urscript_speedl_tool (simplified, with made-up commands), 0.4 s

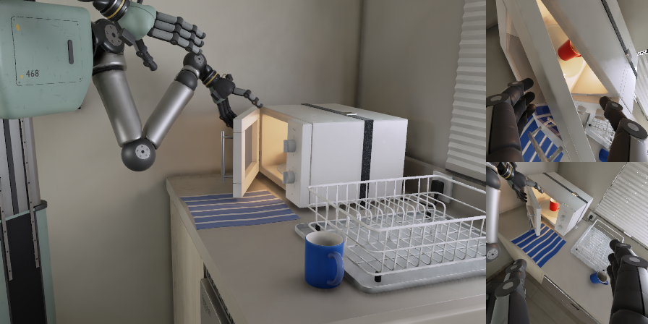R -155 3 1046, 63 57 53, 77 -35 -53, 126, tips 0 -75 145, 23 74 147, 0 74 147, -23 74 147. L 11 198 1530, 71 70 7, 62 -57 -54, 104, tips 0 62 145, 23 -60 147, 0 -59 147, -23 -59 147. Camera 466, 0 23 97, 100 -1 0

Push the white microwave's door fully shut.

right: speedl(in_tool([0.001, -0.001, 0.000, 0.00, 0.00, 0.00]), a=5)
right: rq_move(0)
right: set_thumb([0.000, 0.000, 0.000])
right: set_index([0.000, 0.000, 0.000])
right: set_middle([0.000, 0.000, 0.000])
right: set_ring([0.000, 0.000, 0.000])
left: speedl(in_tool([-0.068, 0.084, 0.011, -0.08, -0.08, 0.56]), a=5)
left: rq_move(45)
left: set_thumb([0.000, 0.000, 0.000])
left: set_index([0.000, 0.000, 0.000])
left: set_middle([0.000, 0.000, 0.000])
left: set_ring([0.000, 0.000, 0.000])
